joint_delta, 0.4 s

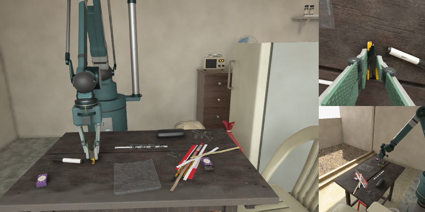R joints -7 30 148 0 90 -3, 717 87 32, 0 0 -100, 18 -98 0, 22. Torso joints 88. Camera 1593 365 474, -96 2 -27, 2 100 -2

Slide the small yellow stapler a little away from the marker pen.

R500483470500501507497
